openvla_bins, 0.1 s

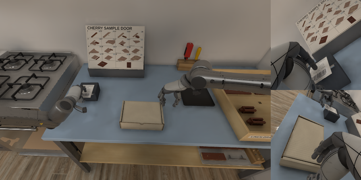R 176 73 681, 7 78 63, -93 -17 32, 37, tips 14 24 134, 25 77 136, 7 77 135, -11 79 131. L -311 33 797, -1 23 97, 1 97 -23, 26, tips 14 -22 134, 16 -80 136, 6 -47 80, -10 -43 71. Base. Camera 669, 0 -71 -70

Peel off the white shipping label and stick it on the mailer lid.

128 128 128 128 128 128 90 128 128 128 128 128 128 128 128 128 128 128 128 128 126 131 128 128 128 63 128 128 128 128 128 128 128 128 128 128 128 128 128 128 128
